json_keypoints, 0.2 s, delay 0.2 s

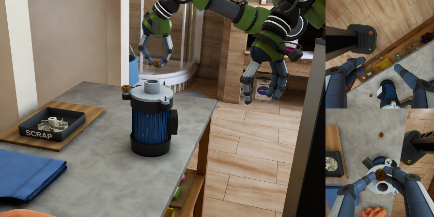R 366 -373 273, 0 0 -100, -76 64 0, 15, tips 0 -16 145, 12 16 146, -12 16 147. L 305 26 284, 0 0 -100, 100 2 0, 63, tips 0 41 145, 12 -39 146, -12 -40 146. Base. Camera 951 617 588, -49 -78 -38, -86 52 4
{"right": {"points": [365.5, -372.4, 392.8, 379.1, -384.1, 272.9, 352.4, -361.7, 272.7], "thumb": [0.0, -16.0, 144.9], "index": [11.5, 15.7, 146.2], "middle": [-11.5, 16.0, 146.5]}, "left": {"points": [304.7, 26.1, 403.8, 346.5, 27.1, 283.8, 263.2, 25.8, 283.7], "thumb": [0.0, 40.9, 145.1], "index": [11.5, -39.4, 146.3], "middle": [-11.5, -39.5, 146.3]}, "base": [0.0, 0.0, 0.000]}

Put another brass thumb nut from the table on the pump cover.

{"right": {"points": [406.3, -252.1, 393.3, 415.7, -253.8, 273.2, 396.3, -247.7, 273.3], "thumb": [0.0, -4.1, 140.2], "index": [11.5, 6.8, 142.8], "middle": [-11.5, 6.0, 143.1]}, "left": {"points": [304.5, 26.1, 403.8, 346.8, 26.9, 283.9, 262.7, 25.7, 283.7], "thumb": [0.0, 41.1, 145.1], "index": [11.5, -39.8, 146.4], "middle": [-11.5, -39.8, 146.3]}}
